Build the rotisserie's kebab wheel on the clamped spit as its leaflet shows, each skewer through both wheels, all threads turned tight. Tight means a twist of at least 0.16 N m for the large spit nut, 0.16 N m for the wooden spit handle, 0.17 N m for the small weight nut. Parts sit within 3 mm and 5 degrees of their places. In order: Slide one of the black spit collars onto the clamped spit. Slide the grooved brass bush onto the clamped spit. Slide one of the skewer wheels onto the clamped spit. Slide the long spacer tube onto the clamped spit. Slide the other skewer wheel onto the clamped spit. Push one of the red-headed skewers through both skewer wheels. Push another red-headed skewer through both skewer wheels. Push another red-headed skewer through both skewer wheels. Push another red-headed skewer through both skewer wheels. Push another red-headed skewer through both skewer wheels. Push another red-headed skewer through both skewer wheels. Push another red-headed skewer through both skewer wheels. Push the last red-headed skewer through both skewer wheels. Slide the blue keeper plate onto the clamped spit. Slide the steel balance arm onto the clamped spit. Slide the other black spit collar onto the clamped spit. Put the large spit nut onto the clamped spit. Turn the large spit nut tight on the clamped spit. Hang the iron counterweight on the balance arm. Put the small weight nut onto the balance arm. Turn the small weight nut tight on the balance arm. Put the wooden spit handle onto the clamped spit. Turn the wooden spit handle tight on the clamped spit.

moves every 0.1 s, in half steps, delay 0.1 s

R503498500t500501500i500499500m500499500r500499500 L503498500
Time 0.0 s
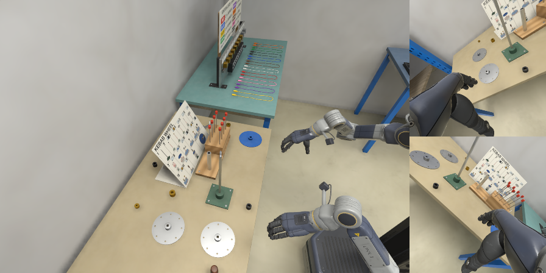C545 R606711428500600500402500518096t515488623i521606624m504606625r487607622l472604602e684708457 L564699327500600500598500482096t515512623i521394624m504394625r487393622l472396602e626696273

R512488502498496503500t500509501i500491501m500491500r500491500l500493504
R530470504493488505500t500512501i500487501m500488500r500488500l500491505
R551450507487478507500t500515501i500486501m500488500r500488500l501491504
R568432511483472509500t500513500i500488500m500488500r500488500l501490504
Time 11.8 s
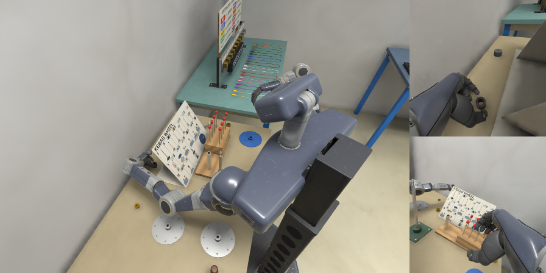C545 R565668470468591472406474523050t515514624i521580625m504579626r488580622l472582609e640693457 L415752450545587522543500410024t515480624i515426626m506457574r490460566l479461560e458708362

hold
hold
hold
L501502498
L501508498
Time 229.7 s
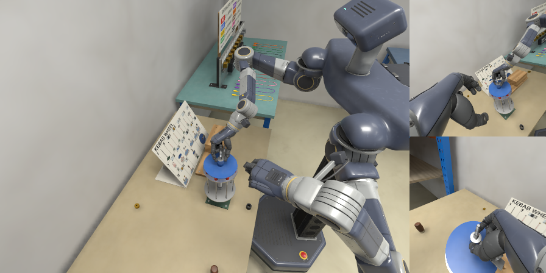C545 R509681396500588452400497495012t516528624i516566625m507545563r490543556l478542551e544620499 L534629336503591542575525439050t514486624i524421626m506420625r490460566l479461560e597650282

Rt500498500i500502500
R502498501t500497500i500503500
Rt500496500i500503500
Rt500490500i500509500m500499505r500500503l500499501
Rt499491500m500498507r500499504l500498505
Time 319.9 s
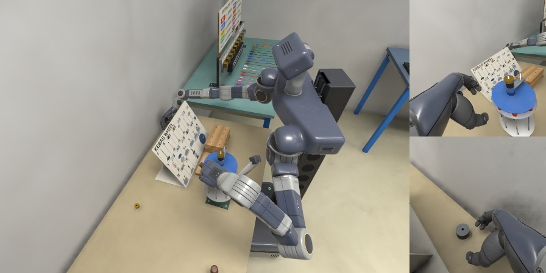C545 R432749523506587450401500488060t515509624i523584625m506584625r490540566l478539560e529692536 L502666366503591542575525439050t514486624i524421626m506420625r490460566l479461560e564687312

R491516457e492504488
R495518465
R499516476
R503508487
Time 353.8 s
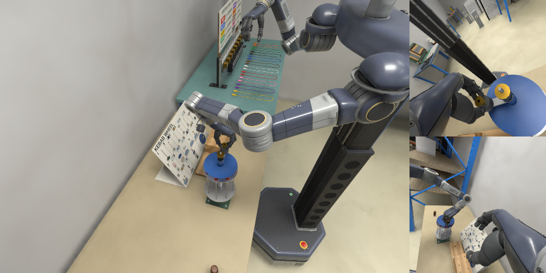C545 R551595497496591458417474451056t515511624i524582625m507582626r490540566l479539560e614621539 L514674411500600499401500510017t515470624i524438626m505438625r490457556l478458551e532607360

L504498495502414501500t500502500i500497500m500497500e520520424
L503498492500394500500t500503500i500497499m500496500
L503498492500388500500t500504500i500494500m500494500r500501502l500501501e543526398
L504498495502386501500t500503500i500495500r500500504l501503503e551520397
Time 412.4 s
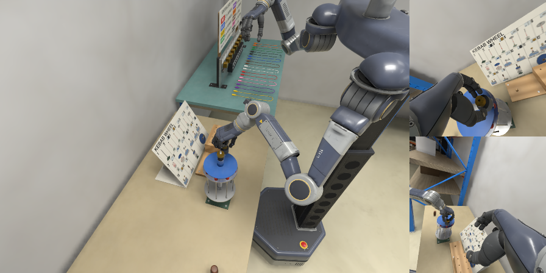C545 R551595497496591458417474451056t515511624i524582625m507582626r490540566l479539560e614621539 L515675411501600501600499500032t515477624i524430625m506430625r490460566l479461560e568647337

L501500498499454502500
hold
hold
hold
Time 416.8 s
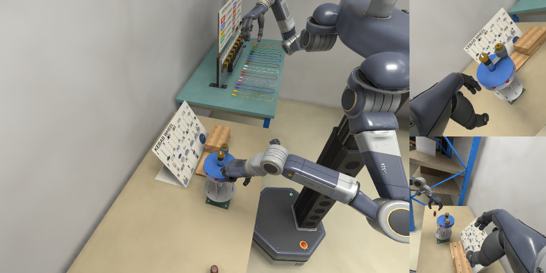C545 R551595496496591458417474451056t515511624i524582625m507582626r490540566l479539560e614621539 L522677364501600501585500447053t515487624i524419625m506419625r490461565l478460559e605630305

L470576412499468502500l501500500
L469578411499468502500
L467578413499466502500
L466578414499466502500
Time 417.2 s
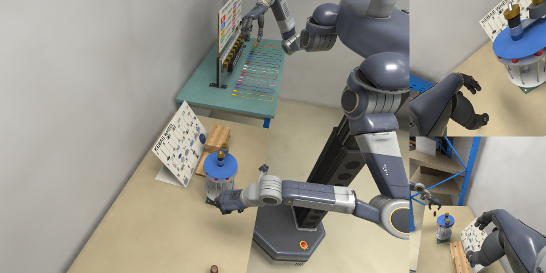C545 R551595496496591458417474451056t515511624i524582625m507582626r490540566l479539560e614621539 L513697342501600501596500473053t515487624i524419625m506419625r490460566l479461559e612637310

L466576414499466502500
L466576414499466502500
L466576414499466502500e463520514
L468574418497468500500
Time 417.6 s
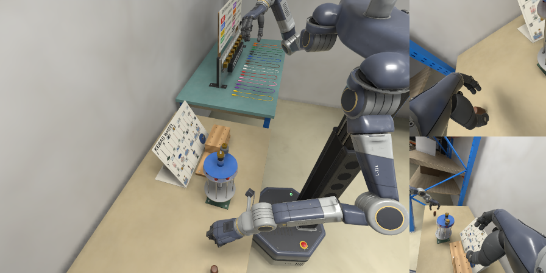C545 R551595496496591458417474451056t515511624i524582625m507582626r490540566l479539560e614621539 L507712325500600501600500495053t515487624i524419625m506419625r490460566l479461559e609641314

L472566426499472502500
L476554440499476502500
L482538455499482502500
L488524473499488502500
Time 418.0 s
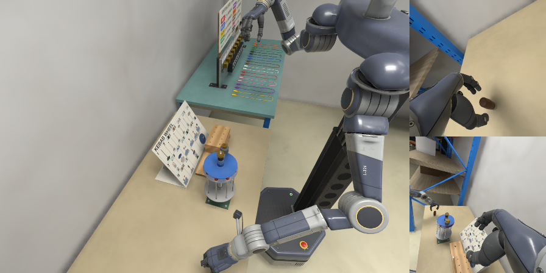C545 R551595496496591458417474451056t515511624i524582625m507582626r490540566l479539560e614621539 L501726310501600501599499515053t515487624i524419625m506419625r490460566l479461559e599644316

L494510488
hold
hold
hold
L500498500
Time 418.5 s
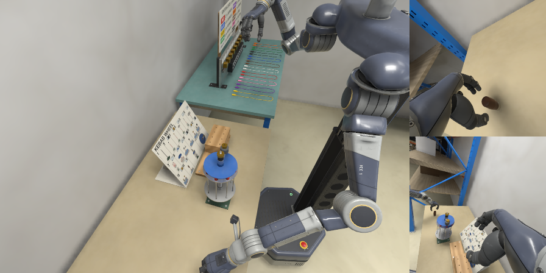C545 R551595496496591458417474451056t515511624i524582625m507582626r490540566l479539560e614621539 L499728307500600500598500518053t515487624i524419625m506419625r490460566l479461559e596644317

Lt500499500i500501500m500501500
L498512499t500496500i500504500m500505500
L496534499t500499500i500501500m500501500
L494550501t501488499i499506500m500505499r500500499l500500499
L494556501t500498500i500502500m500502500r499500500l500501500
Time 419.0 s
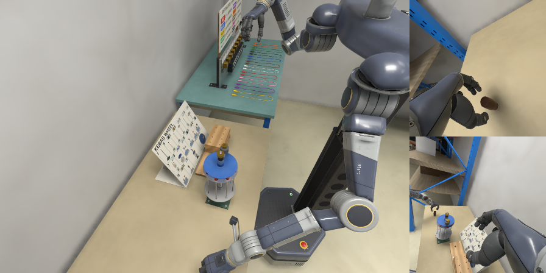C545 R551595496496591458417474451056t515511624i524582625m507582626r490540566l479539560e614621539 L499732307500600500598500518048t515485624i524422625m506422625r490460566l479461559e593645318

L496548499t501489498i499506499m500507499r500500499l500500499
L500536497t500503500i500499500m501500500r500500501l500500501
L502520497
L503508500t499506501
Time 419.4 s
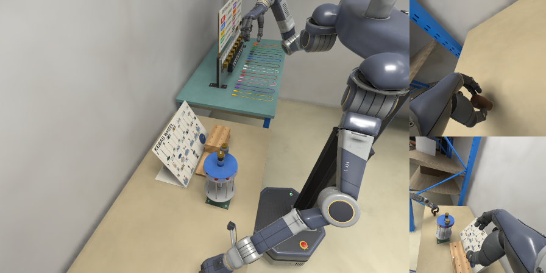C545 R551595496497591458417474451056t515511624i524582625m507582626r490540566l479539560e614621539 L497743307500600500598500518036t516477623i523426625m506426625r490460565l479461559e585646322

hold
hold
hold
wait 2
L502496501
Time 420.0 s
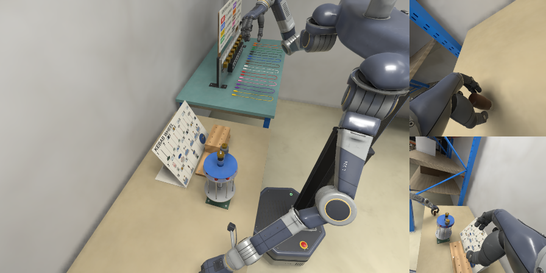C545 R551595496496591458417474451056t515511624i524582625m507582626r490540566l479539560e614621539 L498744307500600500598500518044t515483624i523424625m507424625r490460566l479461560e584646323

hold
hold
Lt500498500i500501500
Lt500494500i500505500m500504501
hold
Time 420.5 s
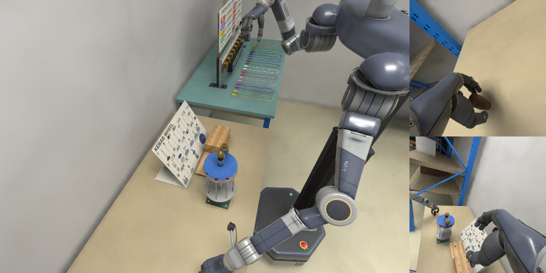C545 R551595496496591458417474451056t515511624i524582625m507582626r490540566l479539560e614621539 L498743307500600500598500518044t515483624i523424625m507424625r490460566l479461560e585646322

Lt500495500i500505500m500505500
Lt500496500i500505500m500506500
Lt500496500i500505500m500506500
Lt500496500i500505500m500505500
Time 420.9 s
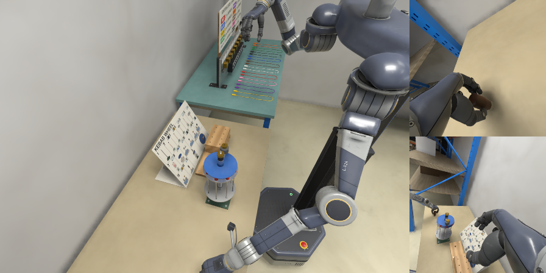C545 R551595496496591458417474451056t515511624i524582625m507582626r490540566l479539560e614621539 L498743307500600500598500518031t515476624i523430625m507429625r490460566l479461560e585646322

Lt500501500i500505500m500506500
Lt500498499i500501499m500501499
Lt501491498i500502499m499503498r500500498l500500499
Lt501483496i500504499m499504498r500500497l501500497
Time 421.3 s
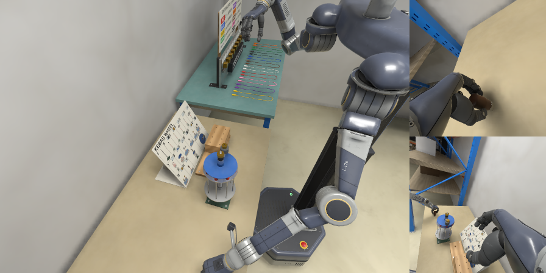C545 R551595496496591458417474451056t515511624i524582625m507582626r490540566l479539560e614621539 L497743307500600500598500518028t515477625i524435625m507434626r490460566l479461560e585646322

Lt501482496i499506499m499507498
Lt501485496i499507498r500500497l501500497
L500490500t501485496i499508498m500509497r500500497
L500474500r500500497l500500498e511486480
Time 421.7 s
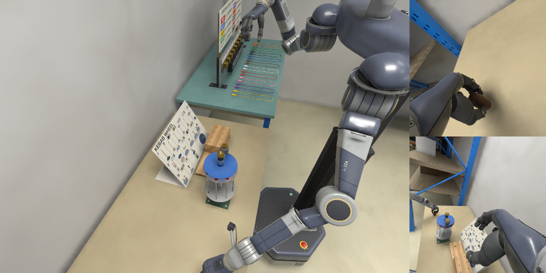C545 R551595496496591458417474451056t515511624i524582625m507582626r490540566l479539560e614621539 L498743307500600500598500518025t515473624i524434625m506433625r490460563l479461557e585646322

L500450500r500500497l500500498
L503428500
L505410507m500508497r500499497l500499498
L505398517
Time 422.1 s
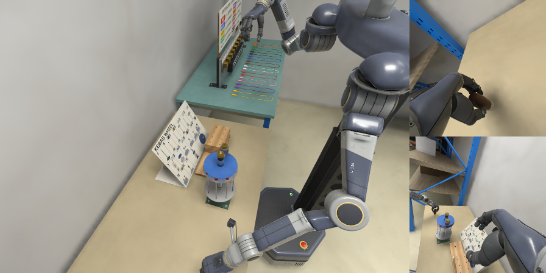C545 R551595496497591458417474451056t515511624i524582625m507582626r490540566l479539560e614621539 L497731308500600500598500518024t515473624i524434625m506434625r490460559l479461554e594643316

L506396531e541492484
L507398546r499499498l500499498e533492488
L509402563e524498496
L510404574e514500501
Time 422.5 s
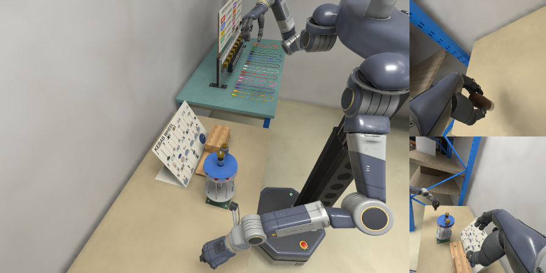C545 R551595496497591458417474451056t515511624i524582625m507582626r490540566l479539560e614621539 L498711314499600500598501519024t515473624i524434625m506433625r490459557l479459552e601642314

L512406578i498508498r500498499l500499499e504500501
L512408581e493500499
L511408583e481498498
L511408583e468494495
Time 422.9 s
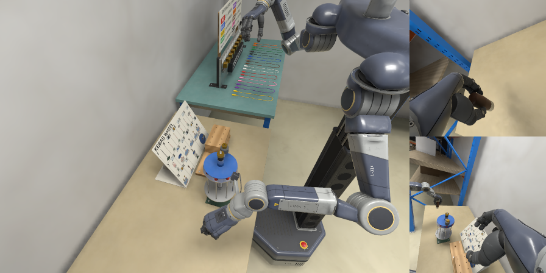C545 R551595496497591458417474451056t515511624i524582625m507582626r490540566l479539560e614621539 L501691330499600500598501519024t515473624i524434625m506434625r490457556l478458551e603642315

L511408583e455490492
L511408583e441486494
L512408584e428480497
L512408584e418474501
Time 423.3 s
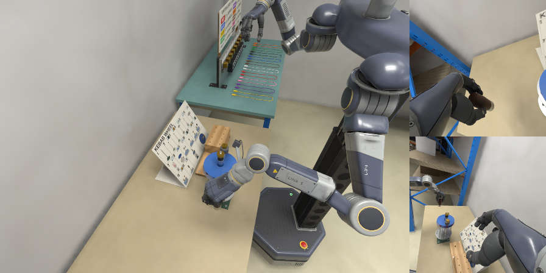C545 R551595496497591458417474451056t515511624i524582625m507582626r490540566l479539560e614621539 L503670348499600500598501519024t515473624i523434625m506434625r490457556l478458551e594641314

L513414587e405470506
L514418591e397466517
L515428596e391464534
L514440604e389464549
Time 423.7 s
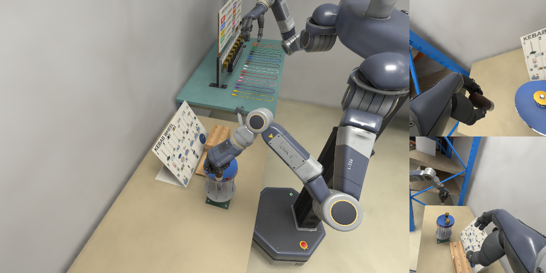C545 R551595496497591458417474451056t515511624i524582625m507582626r490540566l479539560e614621539 L505651367500600500598500519024t515473624i523434625m506434625r490457556l478458551e575634315

L514458601e401470559
L513474592e422478563
L512488571e446486554
L510496549e466492539
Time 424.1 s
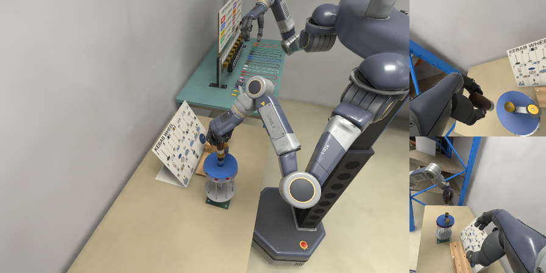C545 R551595497497591458417474451056t515511624i524582625m507582626r490540566l479539560e614621539 L508641391500600500598500518024t515473624i523434625m506434625r490457556l478458551e551627330

L507498526
hold
hold
hold
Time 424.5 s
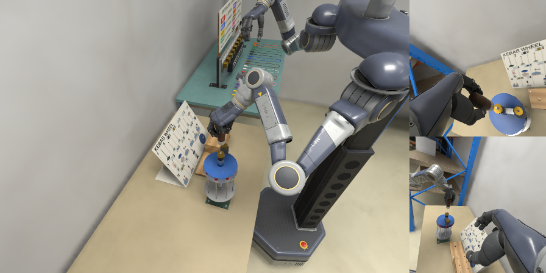C545 R551595497496591458417474451056t515511624i524582625m507582626r490540566l479539560e614621539 L509641396500600500598500518024t515473624i523434625m506434625r490457556l478458551e549627333

hold
hold
hold
L502500497
hold
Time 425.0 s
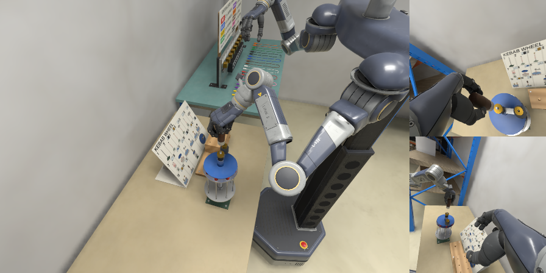C545 R551595497496591458417474451056t515511624i524582625m507582626r490540566l479539560e614621539 L509641396500600500598500518024t515473624i523434625m506434625r490457556l478458551e549627333

hold
L502500497
L502514497
L501528498
L501538498
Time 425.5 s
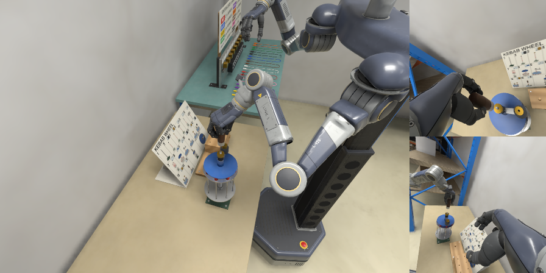C545 R551595497496591458417474451056t515511624i524582625m507582626r490540566l479539560e614621539 L509643396500600500598500518024t515473624i523434625m506434625r490457556l478458551e550628332

L501542498
L503536500
L503524500
hold
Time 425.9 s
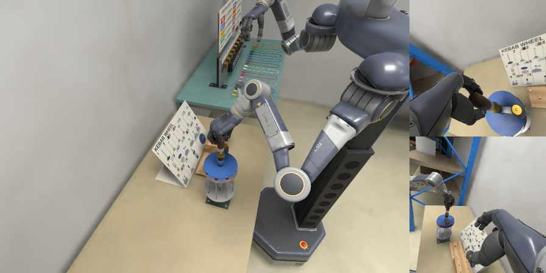C545 R551595497496591458417474451056t515511624i524582625m507582626r490540566l479539560e614621539 L509651396500600500598500518024t515473624i523434625m506434625r490457556l478458551e554633332

hold
hold
L501500498
Lt500486496
L501504498e500494497
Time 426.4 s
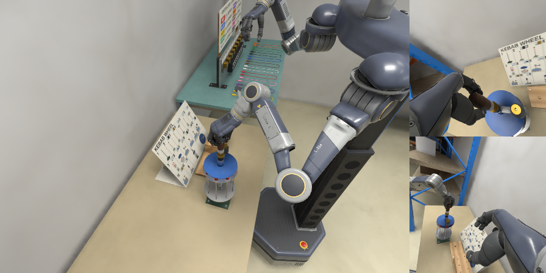C545 R551595497496591458417474451056t515511624i524582625m507582626r490540566l479539560e614621539 L509653396500600500598500518024t515473624i523434625m506434625r490457556l478458551e555633331

L501506498
L502508497
L504510498
L503510500
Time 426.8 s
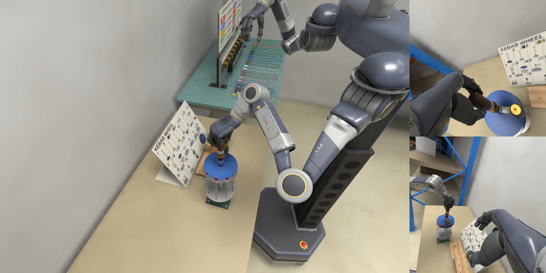C545 R551595497496591458417474451056t515511624i524582625m507582626r490540566l479539560e614621539 L509654396500600500598500518025t514474624i523434625m506434625r490457556l478458551e556633331

L501508498
hold
L502504497
Lt502484496m500506498
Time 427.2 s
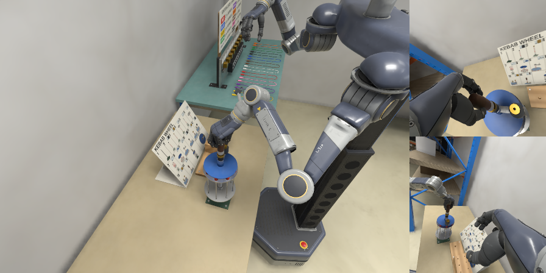C545 R551595497496591458417474451056t515511624i524582625m507582626r490540566l479539560e614621539 L509656396500600500598500518025t514474624i523435625m506434625r490457556l478458551e557634331

hold
L501498496
hold
hold
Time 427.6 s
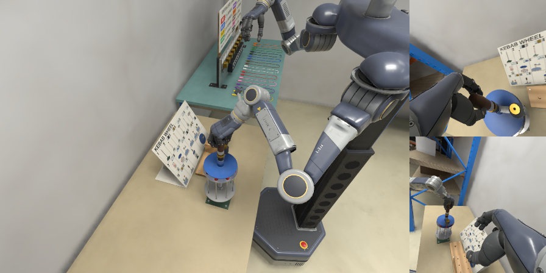C545 R551596497496591458417474451056t515511624i524582625m507582626r490540566l479539560e614621539 L509656396500600500598500518025t515474624i523435625m506434625r490457556l478458551e557634331

L502500497
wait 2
L501502496500548500500
L504504495498596499500e556484424
L505504494500610500500
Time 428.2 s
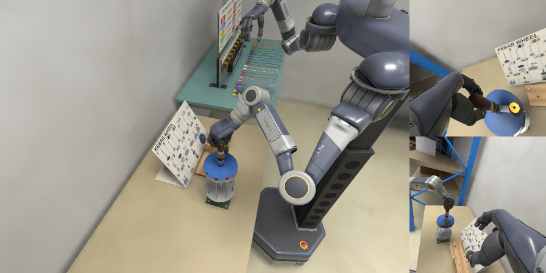C545 R551596497497591458417474451056t515511624i524582625m507582626r490540566l479539560e614621539 L509656396500600500600500504025t515475624i523435625m506435625r490457556l478458551e559634327

L502504494501606498500
L502504494501602498500t500486497
L501504496502598501500
L501504496502598501500
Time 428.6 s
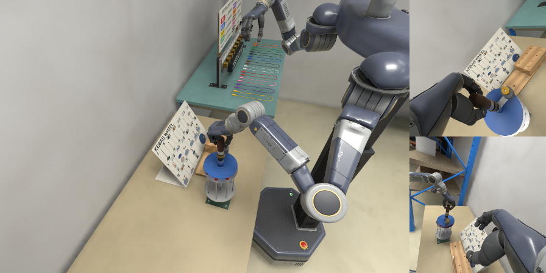C545 R551595497496591458417474451056t515511624i524582625m507582626r490540566l479539560e614621539 L509656396501600499572499431025t516473624i523434625m506434625r490457556l478458551e567627314

L501502496501600498500
L501504496501602498500
L501504496500608500500t498487496
L501504496500612500500e424462554
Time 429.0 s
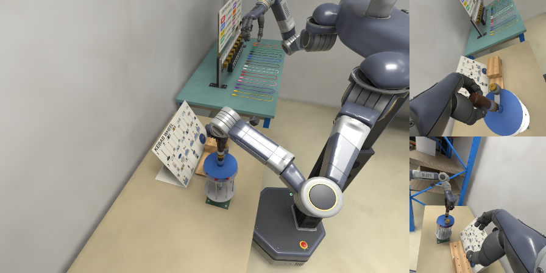C545 R551595497496591458417474451056t515511624i524582625m507582626r490540566l479539560e614621539 L509656396500600499506499400025t516473624i523434625m506434625r490457556l478458551e560621316

L501504496500616500500
L500504497500616500500
L500502497500616500500e430452585
L500502497500606500500e440428572
